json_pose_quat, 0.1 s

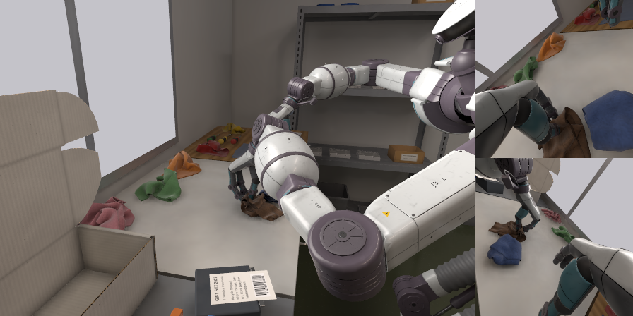R 652 -282 943, 0 0 -100, 82 57 0, 100, tips 21 -2 154, 30 118 155, 6 118 155. L 707 0 844, -13 5 -99, -93 33 14, 2, tips 20 -45 153, 30 -67 155, 6 -66 155. Base. Camera 538 893 1273, 21 -93 -31, -97 -23 1
{"right": {"position": [0.652, -0.282, 0.943], "rotation": [0.002, 0.465, 0.885, 0.002], "gripper": 0.100, "thumb": [0.021, -0.002, 0.154], "index": [0.030, 0.118, 0.155], "middle": [0.006, 0.118, 0.155]}, "left": {"position": [0.707, 0.000, 0.844], "rotation": [0.040, 0.576, -0.815, -0.058], "gripper": 0.002, "thumb": [0.020, -0.045, 0.153], "index": [0.030, -0.067, 0.155], "middle": [0.006, -0.066, 0.155]}, "base": [0.000, 0.000, 0.000]}

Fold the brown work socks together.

{"right": {"position": [0.652, -0.282, 0.942], "middle": [0.006, 0.119, 0.155]}, "left": {"position": [0.703, 0.002, 0.855], "rotation": [0.036, 0.569, -0.820, -0.050], "gripper": 0.000, "thumb": [0.024, -0.071, 0.142], "index": [0.029, -0.048, 0.147], "middle": [0.007, -0.057, 0.149]}}
